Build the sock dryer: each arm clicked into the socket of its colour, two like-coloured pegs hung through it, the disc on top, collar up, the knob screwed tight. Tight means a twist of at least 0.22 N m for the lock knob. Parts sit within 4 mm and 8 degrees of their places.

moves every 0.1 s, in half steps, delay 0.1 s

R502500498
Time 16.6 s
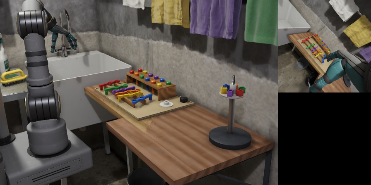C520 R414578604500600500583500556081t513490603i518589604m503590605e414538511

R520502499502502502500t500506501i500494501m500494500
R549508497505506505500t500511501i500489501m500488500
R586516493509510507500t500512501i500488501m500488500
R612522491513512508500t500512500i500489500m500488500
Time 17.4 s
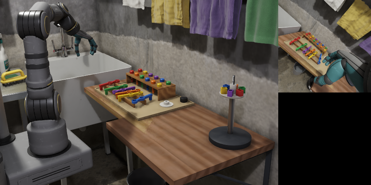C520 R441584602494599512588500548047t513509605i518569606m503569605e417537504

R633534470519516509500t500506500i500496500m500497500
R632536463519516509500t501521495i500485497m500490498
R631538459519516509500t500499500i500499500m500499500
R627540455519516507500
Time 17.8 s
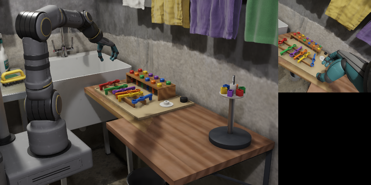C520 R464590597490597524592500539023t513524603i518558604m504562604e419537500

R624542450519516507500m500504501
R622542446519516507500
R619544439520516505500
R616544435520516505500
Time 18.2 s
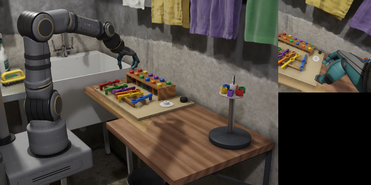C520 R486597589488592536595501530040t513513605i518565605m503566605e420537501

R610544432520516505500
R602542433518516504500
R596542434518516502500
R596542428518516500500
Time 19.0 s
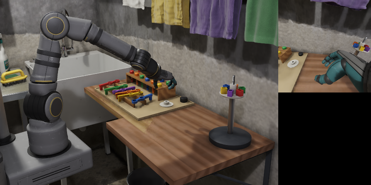C520 R522613564492581558599501512040t513513605i518565605m503566605e430540517

R601548421522516499500e591552545
R602548419520516499500e597558527
R602550419520516499500e601566514
R602548419520516499500e599572497
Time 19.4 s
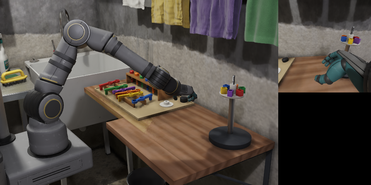C520 R541621551498573568600500502040t513513605i518565605m503566605e446549526

R600550419522516499500e597578483
R600550419520516499500e593582470
R600550419520518499500e586586459
R600550421521518497500e577592450
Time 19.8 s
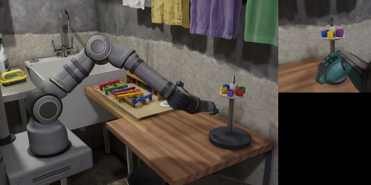C520 R559630536505564577600500493040t513513605i518565605m503566605e464563524

R596548432521516497500
R583546465517514496500
R566542505512510498500
R545536540
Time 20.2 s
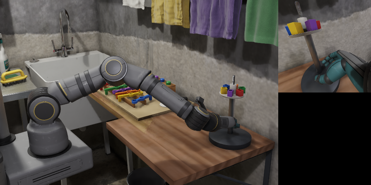C520 R575639526513555583599500484040t513513605i518565605m503566605e476579515

R528526560
R517520569
R510516562
R507510541
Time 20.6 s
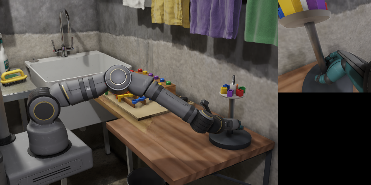C520 R581644536514553584599500483040t513513605i518565605m503566605e479587516

hold
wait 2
Rt500502500i500499500m500499500
Rt500508500i500493500m500494500
Rt500513500i500488500m500488500
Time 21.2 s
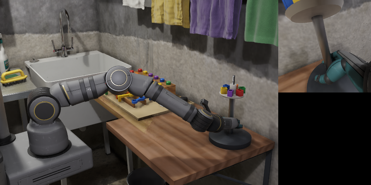C520 R581645540515553584598500483040t513513605i518565605m503566605e479589517

Ri500489500m500488500
Rt500508498i500495498m500498499
Rt500499500i500498500m500499500
Rt500501500i500498500m500499500
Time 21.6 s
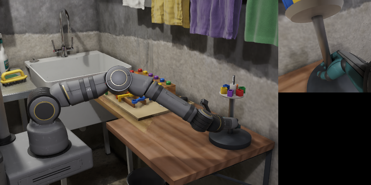C520 R581644540515553584598500483016t513526604i518553604m503555605e479589517

Rt502518494i499487496m500492498
Rt500499500i500499500m500500501
Rt500502500i500499500m500499500
Rt499492503i501505502m500502501
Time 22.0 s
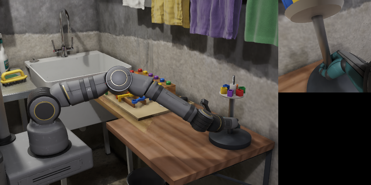C520 R581645540515553584599500483007t514532603i517549604m503552605e479589517

R494498501m500499500
R486496502i500503501
R479494503i500501500
R475494505
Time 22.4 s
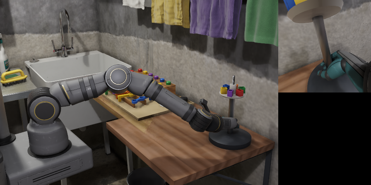C520 R580644540515553583598500483015t513527605i518555606m503552605e478587518

R471494506i500496499m500499500
R467494508i500493499
R465494507500502498500i499489499
R460492509i499485498m500493498
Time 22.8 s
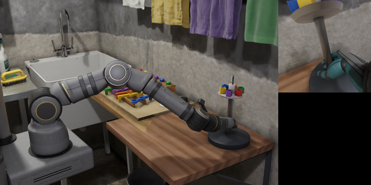C520 R577644540514553584599501483022t513526605i518563606m503558607e477584519

R458494512i499482497m500491497e483472524
R457494516i499479497m500490497
R457498518i499478496m500488496
R455500518i499476495m500487496
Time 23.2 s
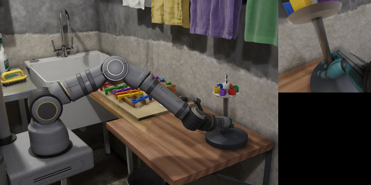C520 R574643539515553584598501482023t513526605i518563606m503559607e475580521

R455504520i499474495m501486496
R453506518i499474494m501485495
R455506520i499474493m500485495
R453508518i498474492m500485495
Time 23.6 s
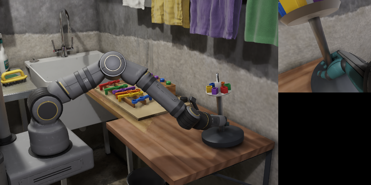C520 R569642541515553584598500483018t513526605i519557606m504555606e473576523

R455504516i497477492
R462492513
R458494511m500495498
R455498506i503483495m500497499
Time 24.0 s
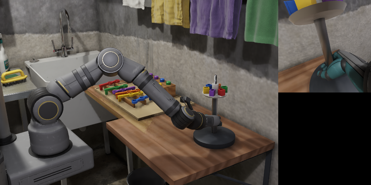C520 R565643543514553584599501483010t513526605i513549604m504547603e471574524

R455500508i503484495m500498499
R455502508m500498499
R454504512i502483494m500498499
R454506514
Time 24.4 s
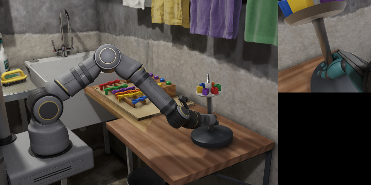C520 R561641543514553584599500483013t513526605i516552605m504550605e469570525

R454506514m500497499
R464496513m500501501
R464494509i499489496m500503501
R462494509i499490497m500504501
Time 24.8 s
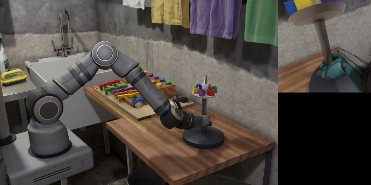C520 R555643544514553584598502482009t513526605i519546604m504548604e467568526

R466492510i499491498
Ri498492498
Ri498492497
hold
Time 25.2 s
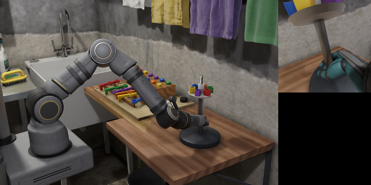C520 R552643544514553584598502482012t513526605i520549605m504552605e465566526

Ri498493497
Ri498494498
Ri499496499
Rt500497500i499500500m500504500
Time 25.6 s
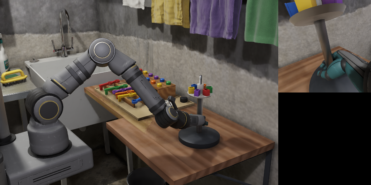C520 R551643545514553584598501482011t513526605i517547604m504552605e465566527

Rt500491500i499508501m500509501
Rt500487500i499515501m500513501
Ri500515500m500510500
Ri500513500
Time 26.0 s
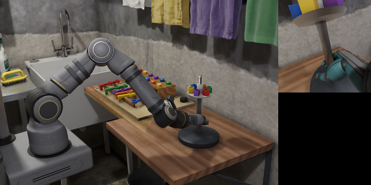C520 R551642545515553584598501482032t513517605i516559605m504562606e465565527

Ri501506500
Ri501501501
hold
R503500496
R504498484502500502500i500499500
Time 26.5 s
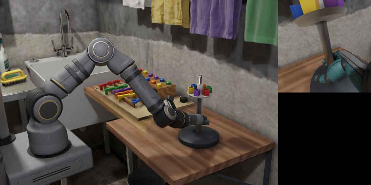C520 R551642545515553583598500482041t513513605i518566606m504566605e464565527

R504496468501500504500
R498490453
R494478443
R489464434
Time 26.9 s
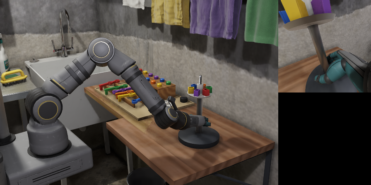C520 R551640538515553584598502482041t513513605i518566606m504566605e465564524

R489452434
R490450442
R492456457
R495472475
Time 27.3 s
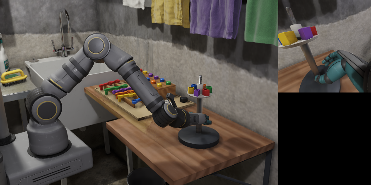C520 R549633529515553584598502482041t513513605i518566606m504566605e463560520

hold
hold
hold
R488496502494484497500t500505500i500495500m500496500e501502504
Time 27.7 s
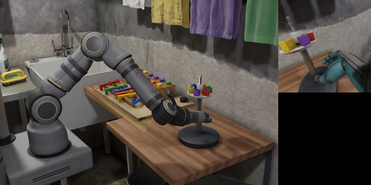C520 R548631526514553584598502482041t513513605i518566606m504566605e462559519

R475492505489470494500t500510500i500494500m500490500
R467490506485460492500t500505500i500494500m500495500
R463488507485458490500t500505500i500493500m500495500
R462488509485458488500t500505499i500495499
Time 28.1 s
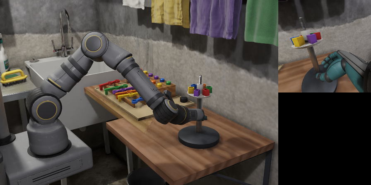C520 R544630527502558582600498499028t513519605i518559606m504559605e462559519

R464488511487458488500t502520494i500487496m500493498
R466490514487456488500t500503499i500497499m500499499
R466490514487456488500t501513495i500491497m500495498
R466490514488458486500t499492502i500505502m500501501
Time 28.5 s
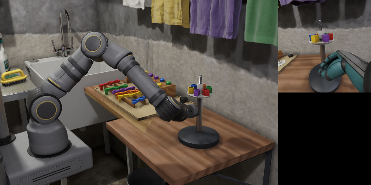C520 R537628529486565575596491525010t514530602i518550604m504555604e462558518

R468490516488458486500
R467490518490458485500t499491503
R467492520490458485500e501504508
R469492520490458485500
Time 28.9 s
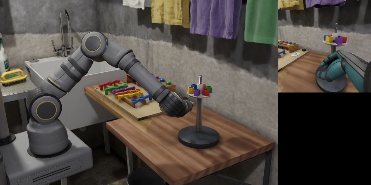C520 R530627531474572565585485550018t513524604i518554605m504555605e462558518

R469492522490458485500
R469492524490458485500
R469492524492458483500
R470494526492456483500
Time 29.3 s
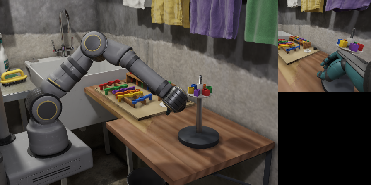C520 R524626535467579552568482571019t513523605i518555605m504555605e462559519

R472494527492458483500
R472494529492458483500
R472494530492458483500
R471494532494458481500
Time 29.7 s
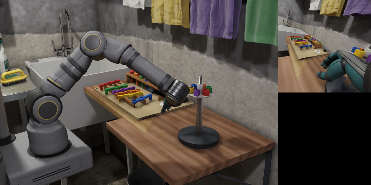C520 R519625539464585539545479587019t513523605i518555605m504555605e461558521

R471496532494458481500e491500521
R471496534494458481500
R473498535494458481500
R475496537496458481500
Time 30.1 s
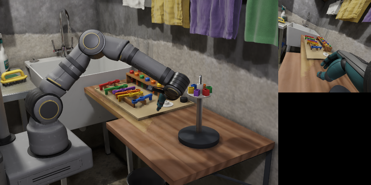C520 R514624545466590527519479596019t513523605i518555605m504555605e459558524

R475498537496458481500
R475498539496458481500
R476498541496458481500
R476498541496458481500
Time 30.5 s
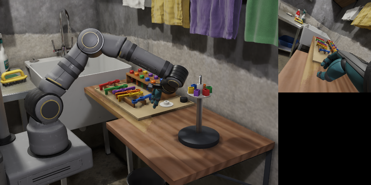C520 R510624551471594516491480598019t513523605i518555605m504555605e457557527

R476498543496460481500
R476500545496460481500
R478500545497458479500
R479500548499458480500
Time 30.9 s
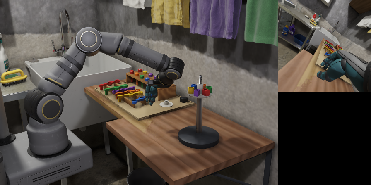C520 R505624559479598508464485592019t513523605i518555605m504555605e454557530

R479500550499458480500e484506528
R479502550498458482500
R479502552496458481500
R481502552498460482500
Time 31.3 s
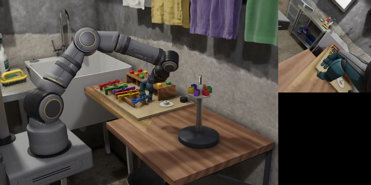C520 R502625567490599502440492580019t513523605i518555605m504555605e452557534

R483504550498462482500
R489502535500474488500
hold
R499500504500496498500
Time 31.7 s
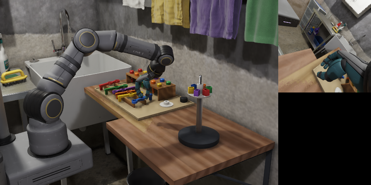C520 R500625575500600500425500566019t513523605i518555605m504555605e450559538

hold
hold
hold
B504505499
B510514497
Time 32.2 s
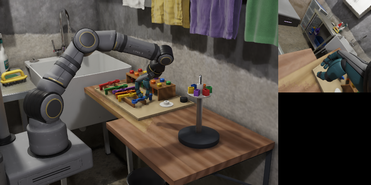C520 R500625576500600500424500565019t513523605i518555605m504555605e449559538

B517525496
B523534494
B529542493
B533547491
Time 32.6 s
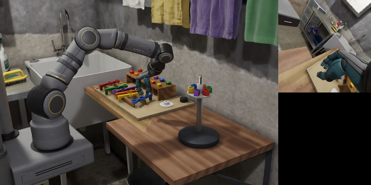C520 R501625586500600501425500566019t513523605i518555605m504555605e450559549

B536551491
B537553490
B537553490
B535550491
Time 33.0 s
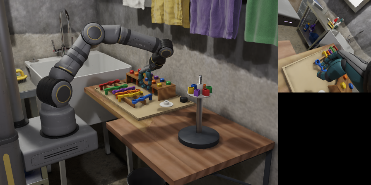C520 R504625610500600500427500568019t513523605i518555605m504555605e452559575

B531545492
B527539493
B521531494
R501498496 B515522496
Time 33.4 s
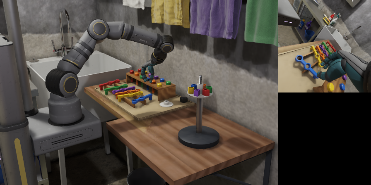C520 R507625632500600500429500570019t513523605i518555605m504555605e454559598

B508512498
hold
hold
hold
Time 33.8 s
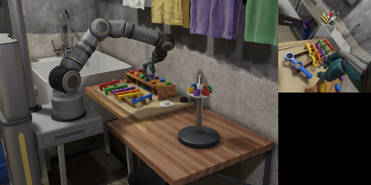C520 R508625638500600500429500571019t513523605i518555605m504555605e455559605

hold
hold
hold
R500518500
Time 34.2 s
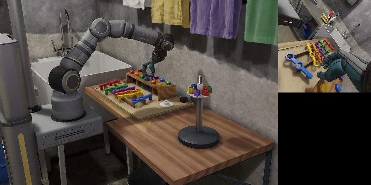C520 R508625638500600500429500571019t513523605i518555605m504555605e455559605

R500538502
R500560502
R499570504
R501570504
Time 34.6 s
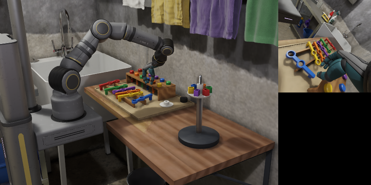C520 R508632638500600500429500571019t513523605i518555605m504555605e456560605

R500560502
R500536500
R500516500
hold
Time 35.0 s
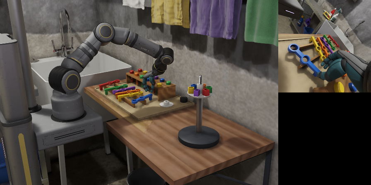C520 R508642639500600500429500571019t513523605i518555605m504555605e459564607

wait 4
R500498498
hold
hold
R502510498
R502520498
R502528498
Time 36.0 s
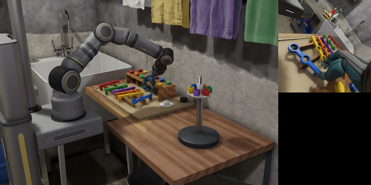C520 R508642639500600500429500571019t513523605i518555605m504555605e459564607

R500528498
R500520498
hold
hold
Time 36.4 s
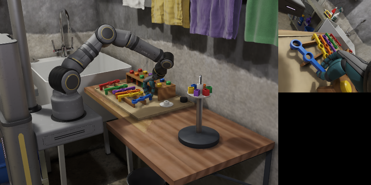C520 R508647639500600500429500571019t513523605i518555605m504555605e460566608

hold
Rt500504500i500497500m500498500
Rt500506500i500495500m500495500
Ri500495500
Rt500505500i500494500m500495500
